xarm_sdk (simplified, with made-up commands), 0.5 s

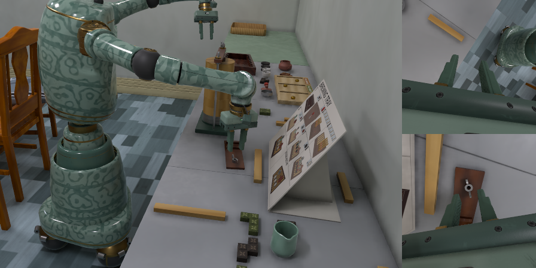R 535 -575 66, -1 0 -100, -99 -15 1, 30. L 600 186 266, 0 -38 -92, -100 0 1, 38. Base. Camera 181 -1569 618, 21 87 -44, 98 -21 4
right.set_servo_cartesian([534.9, -574.9, 65.7, 179.3, 0.0, -81.3])
right.set_gripper_position(236)
left.set_servo_cartesian([599.6, 186.2, 265.9, 179.6, -22.4, -89.7])
left.set_gripper_position(293)
base.move(0.0, 0.0, 0.0)

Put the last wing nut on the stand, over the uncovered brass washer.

right.set_servo_cartesian([534.6, -575.7, 23.3, 179.3, 0.0, -82.1])
left.set_servo_cartesian([599.9, 186.2, 265.7, 179.6, -22.4, -89.6])
left.set_gripper_position(297)
